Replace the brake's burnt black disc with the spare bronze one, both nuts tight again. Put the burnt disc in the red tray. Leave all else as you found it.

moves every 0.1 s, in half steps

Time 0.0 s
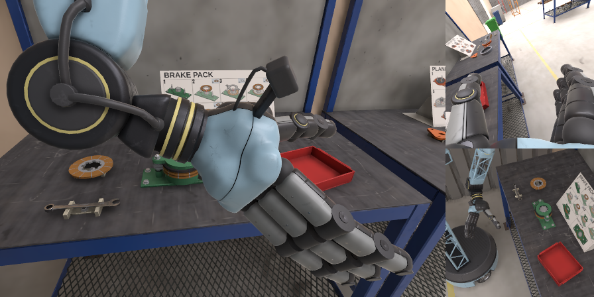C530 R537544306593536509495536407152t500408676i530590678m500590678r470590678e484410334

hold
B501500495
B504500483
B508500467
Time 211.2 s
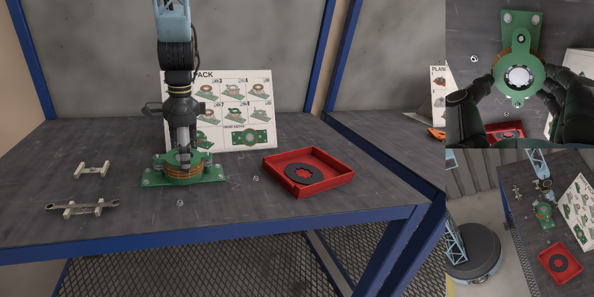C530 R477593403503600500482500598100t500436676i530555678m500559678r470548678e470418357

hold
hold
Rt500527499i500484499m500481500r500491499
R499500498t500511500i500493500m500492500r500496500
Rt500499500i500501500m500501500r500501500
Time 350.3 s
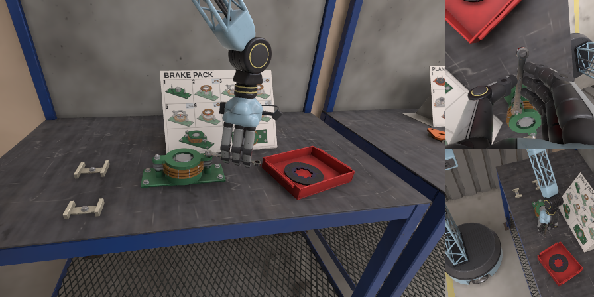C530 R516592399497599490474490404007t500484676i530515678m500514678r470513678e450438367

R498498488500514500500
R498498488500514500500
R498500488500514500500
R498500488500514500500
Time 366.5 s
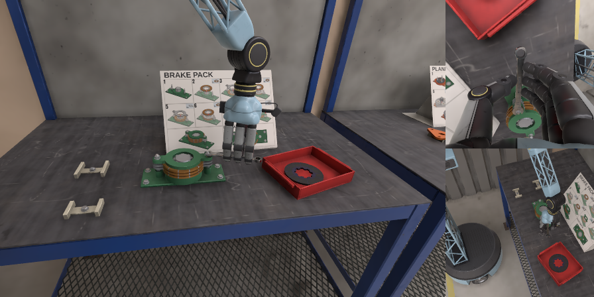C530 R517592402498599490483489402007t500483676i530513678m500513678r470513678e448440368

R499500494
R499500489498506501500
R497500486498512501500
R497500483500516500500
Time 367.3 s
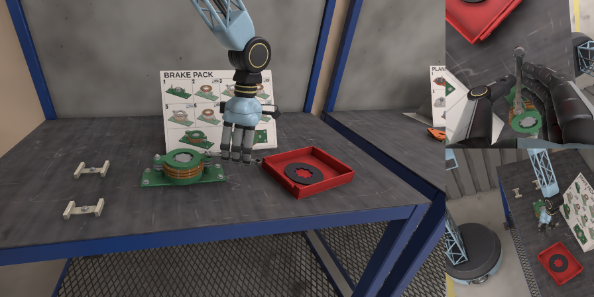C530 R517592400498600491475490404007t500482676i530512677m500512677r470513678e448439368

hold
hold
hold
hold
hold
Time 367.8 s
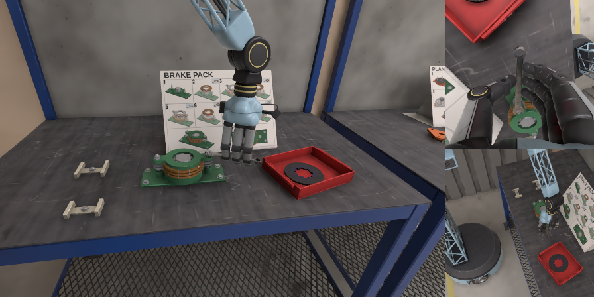C530 R517592400498600490475490404007t500482676i530513677m500513677r470513678e448439368

R500500496
R499500494500506500500
R498500492500508500500
R498498492498508501500
R497498490498508501500
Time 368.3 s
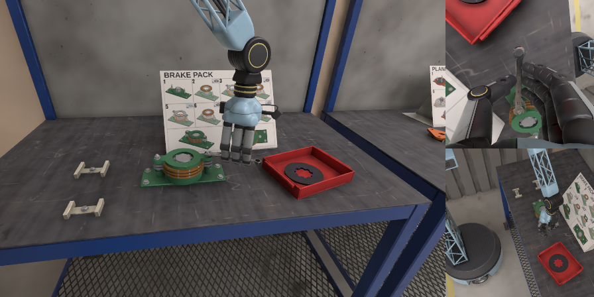C530 R516592400498600491472490404007t500482676i530512677m500513677r470513678e448439368

R496500489498508501500
R496500489500508500500
R495500487500508500500
R499498498500498500500i500496499m500490496
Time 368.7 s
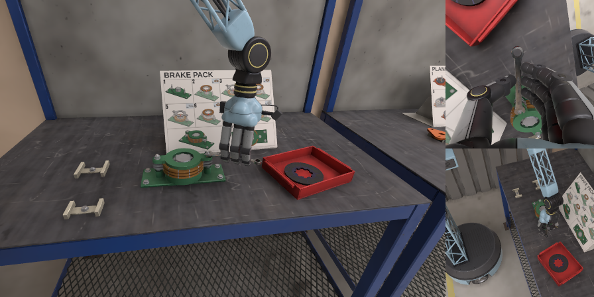C530 R516592400497600491469491405007t500481676i530510676m500512677r470514678e448439368

R500498500
hold
Rt500526488
hold
hold
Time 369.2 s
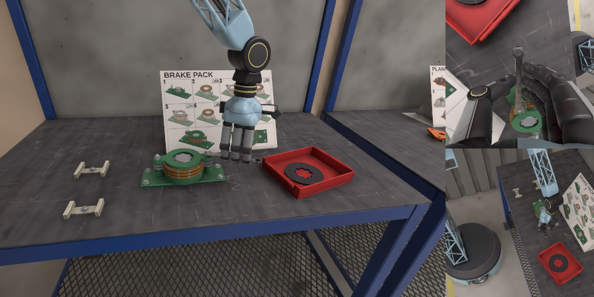C530 R516592400498600491471491405007t500482676i530511677m500512677r470514678e448439368

R499498494498506501500
R498498492498508501500
R497500490500510500500
R496500489501510502500
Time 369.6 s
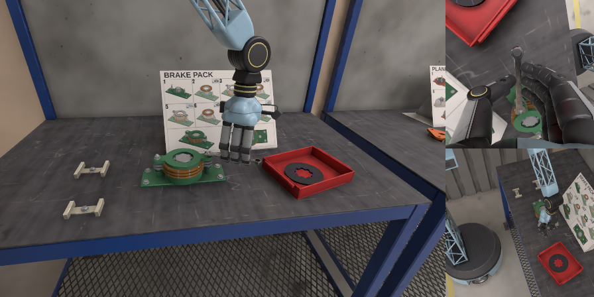C530 R516592400498600491467491406007t500481676i530510677m500512677r470514678e447439368

R495500487501510502500i500498499r500484493
R497500486498510501500
hold
hold
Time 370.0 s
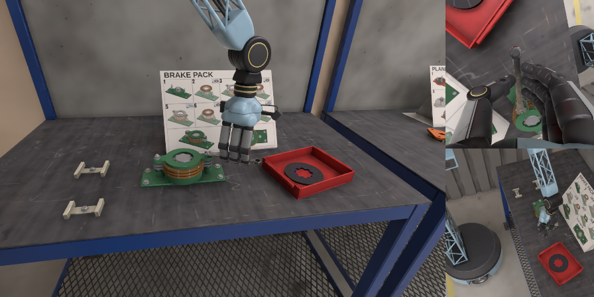C530 R516592400497600491464491407007t500481677i530509676m500511677r470514678e447439368

hold
R498500492498498501500i500501500m500492496
R498500497498492501500
R500500500498488501500
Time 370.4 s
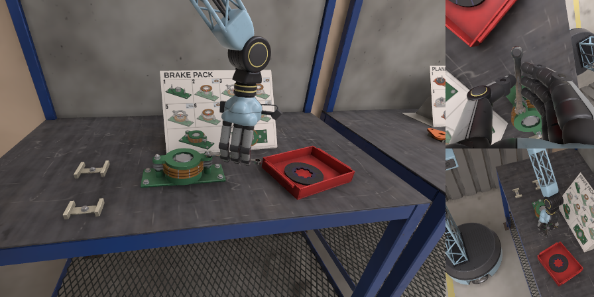C530 R516592400498600491468491406007t500481676i530511677m500512677r470514678e447439368

R502500503498486501500
R502500508500486500500t500526487i500497499m500490496
R502498508500488500500
R501498506500492500500t500524488i500493498m500488495r500483492
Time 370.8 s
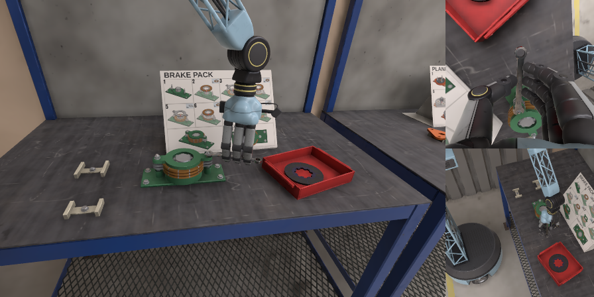C530 R517592401498599490478490403007t500484676i530514678m500514677r470514678e448440368

hold
hold
hold
R507498501
R514498501
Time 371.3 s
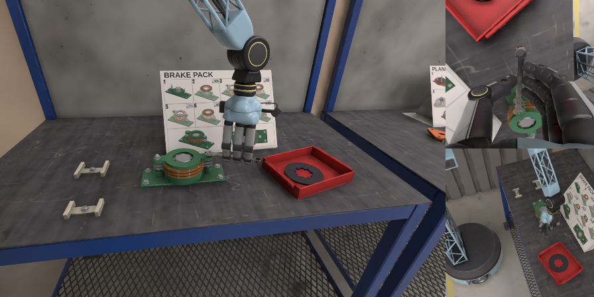C530 R517592401499599490479490403007t500484676i530514678m500514677r470514678e448440368

R522498502
R526496501
R525480500
R515466498501504502500
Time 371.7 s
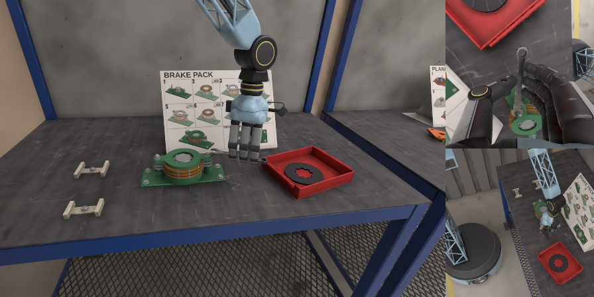C530 R522590402498599490479490403007t500484676i530515678m500514677r470513677e451440367

R485466486501514502500
R453478469500526500500i500490496r500485494
R427490461500534500500
R419496454500536500500e453460499
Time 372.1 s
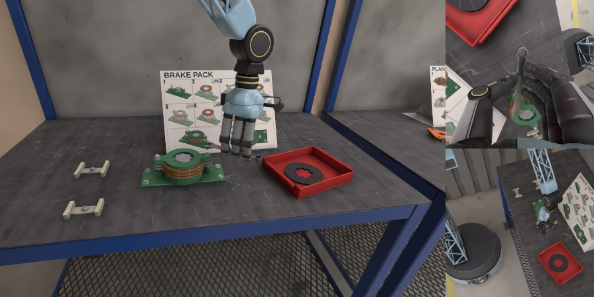C530 R514586397497600491464491407007t500484676i530515678m500514677r470513677e445433367

R418498452498538501500e457462497
R420498451498538501500e456462495
R418500452498538501500e456468495
R416500453499538503500e456472495
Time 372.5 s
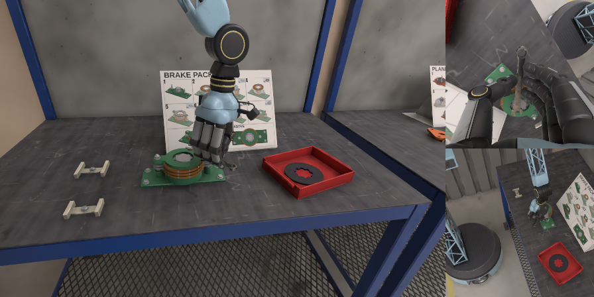C530 R498586387494600493441491420007t500484676i530515678m500514677r470513677e436425366

R418500452499540503500e458472494
R421500453499538503500e461470492
R427502456498536501500e468474493
R435508461498530501500
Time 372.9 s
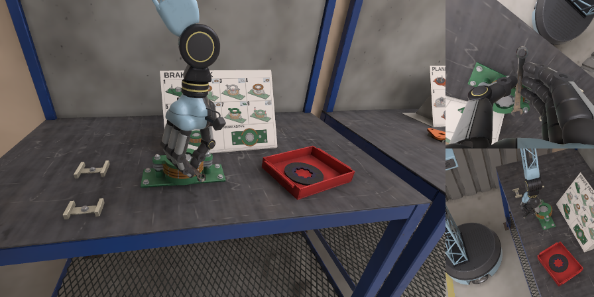C530 R482586378492600495422490439007t500484676i530515678m500514677r470513677e428419364

R456520474498520501500
R479530487498510501500
R494524497
R498510501501500502500
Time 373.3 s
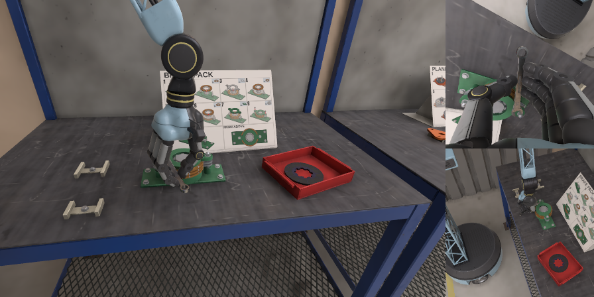C530 R476591374491599495416489447007t500484676i530515678m500514677r470513677e427421365

hold
hold
hold
hold
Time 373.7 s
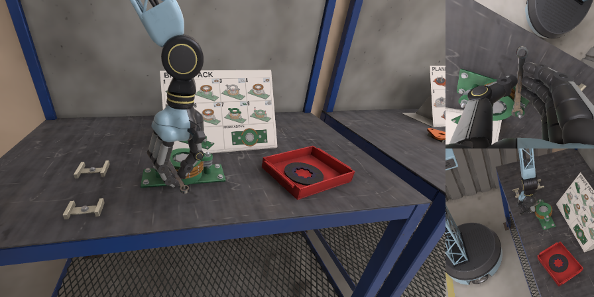C530 R475591375490599495416489447007t500484676i530515678m500514677r470513677e427421365

R501500502498498501500
R500504504498494501500
R498506508497492502500
R495508507497492502500
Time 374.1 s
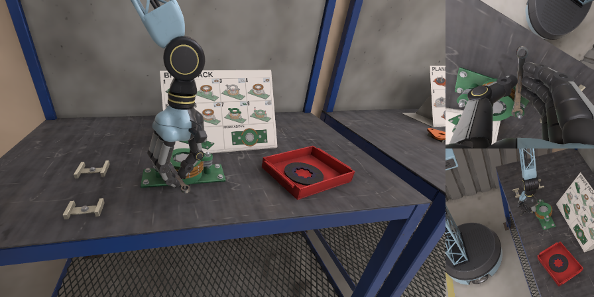C530 R475592375490599493418488444007t500484676i530515678m500514677r470513677e427422366

R495504507499494503500
R492502507
R492500507
R489500509
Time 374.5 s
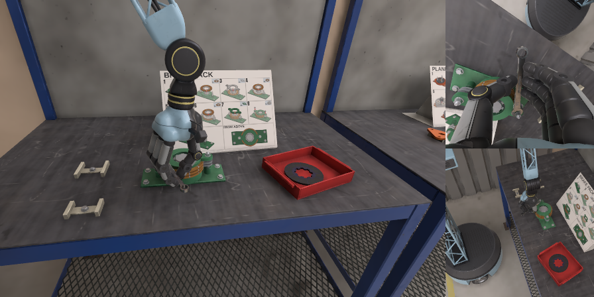C530 R474592377489599493420487442007t500484676i530515678m500514677r470513677e426423366

R489500509
R491498508
R492498507
R491498508
